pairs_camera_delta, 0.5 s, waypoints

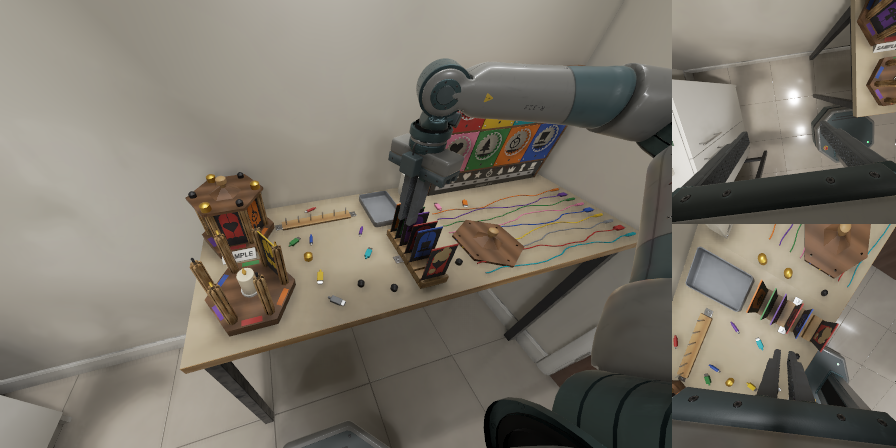R 163 -17 540, 0 74 67, 58 54 -60, 13. L -626 66 272, 0 74 67, 96 -19 20, 128. Base. Head -16 42. Camera 528, 0 -74 -67

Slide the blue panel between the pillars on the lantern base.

R: position x=+66 y=+2 z=+12 rotation rx=-0.1 ry=+14.8 rz=+13.5 grip=+1 | L: position x=+0 y=+0 z=+0 rotation rx=+0.0 ry=-0.1 rz=+0.1 | base forward=+0 left=+0 turn_left=+0.0
